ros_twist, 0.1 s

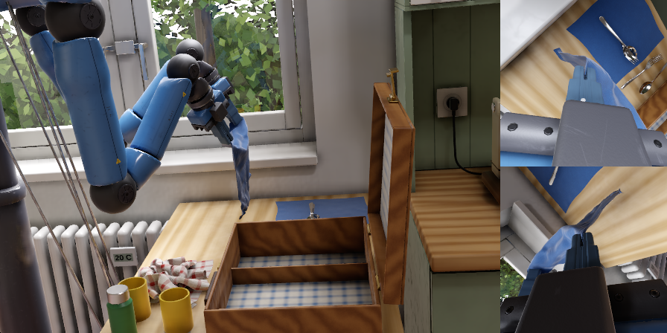R 426 -76 277, 48 22 -85, -79 -30 -53, 2. L 536 97 278, 46 -11 -88, 9 -98 17, 2. Base. Camera -185 -1514 659, 41 87 -28, 89 -45 -10

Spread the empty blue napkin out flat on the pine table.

right_twist: {linear: {x: 0.000, y: 0.000, z: 0.000}, angular: {x: 0.00, y: 0.00, z: 0.00}}
right_gripper: {position: 0.000}
left_twist: {linear: {x: 0.000, y: 0.000, z: 0.000}, angular: {x: 0.00, y: 0.00, z: 0.00}}
left_gripper: {position: 0.000}
cmd_vel: {linear: {x: 0.000, y: 0.000}, angular: {z: 0.00}}
